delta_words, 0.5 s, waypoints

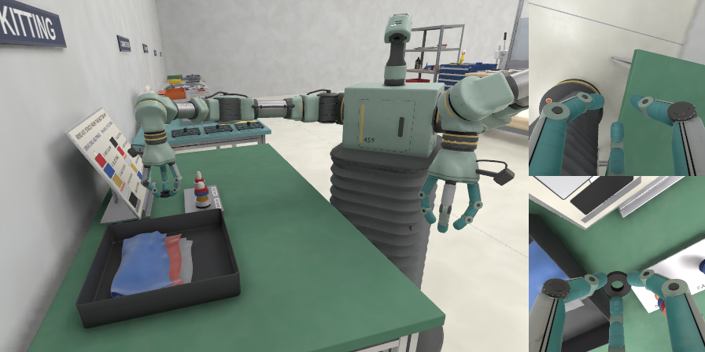R -314 374 868, 0 100 0, 74 0 67, 30, tips 0 -22 146, 20 11 146, -21 12 147. L 350 341 571, -9 99 -14, -55 -17 -82, 38, tips 0 27 146, 23 -13 146, -23 -13 146. Base. Camera 481, -2 37 93, 100 5 0

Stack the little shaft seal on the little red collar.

R right 16 up 32 away 45 cw 3 close 15t500506498i491495496m510495496 L right 0 tipaway 0 close 1t500501500i500500500m500500500 B500500500
